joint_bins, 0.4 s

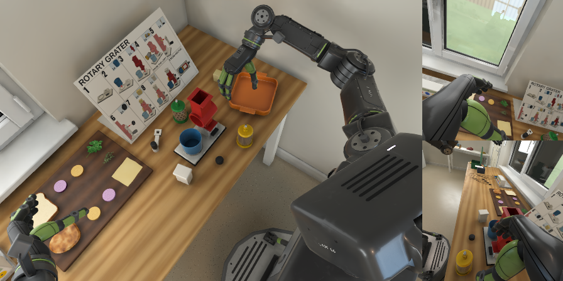R joints 47 62 -33 75 116 -94 -46, 436 -354 220, -31 28 -91, 48 87 11, 81, tips 15 -2 124, 21 95 125, 4 94 125, -12 95 122, -28 96 107. L joints 46 45 -9 115 61 -82 76, 531 219 411, 29 -75 -59, -93 -37 1, 96, tips 15 12 123, 21 -106 124, 4 -106 125, -13 -107 122, -28 -104 102. Torso joints 431. Base. Camera 144 156 1003, 31 -35 -88, -82 -56 -6

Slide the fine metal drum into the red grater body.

125 97 114 57 128 106 130 216 128 128 128 128 128 128 128 128 128 128 128 128 128 128 128 128 128 128 128 128 128 128 255 128 128 128 128 128 128 128 128 128 128 128 128 128 128 128 128 128 128 128
